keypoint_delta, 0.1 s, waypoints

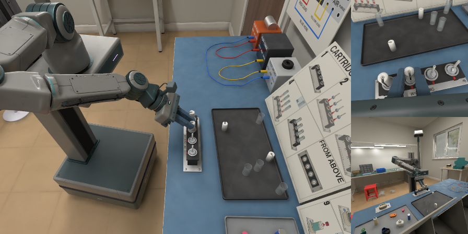R 27 567 462, 75 65 -13, -17 0 -99, 17. Base. Camera 652, -3 76 65, 100 4 0

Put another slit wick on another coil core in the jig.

R502502500495501483501501516 B500500500
